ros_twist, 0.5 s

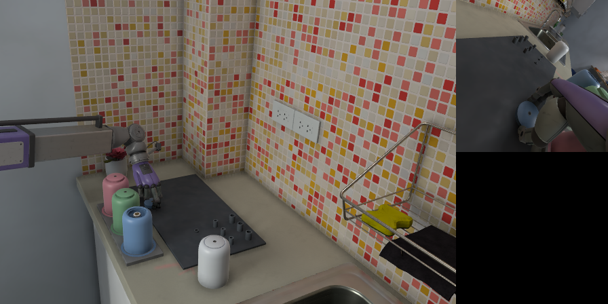R 734 -133 23, 0 0 -100, -25 -97 0, 48, tips 15 14 122, 24 78 123, 6 78 123, -8 30 74, -17 31 66. Base. Camera -36 -1105 746, 70 59 -40, 66 -75 5

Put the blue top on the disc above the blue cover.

twist: {linear: {x: -0.004, y: -0.004, z: 0.092}, angular: {x: 0.00, y: 0.00, z: 0.03}}
gripper: {position: 0.033}
thumb: {thumb_x: 0.000, thumb_y: 0.000, thumb_z: 0.000}
index: {index_x: 0.000, index_y: 0.000, index_z: 0.000}
middle: {middle_x: 0.000, middle_y: 0.000, middle_z: 0.000}
ring: {ring_x: 0.001, ring_y: -0.003, ring_z: -0.010}
little: {little_x: 0.000, little_y: -0.001, little_z: -0.010}
cmd_vel: {linear: {x: 0.000, y: 0.000}, angular: {z: 0.000}}
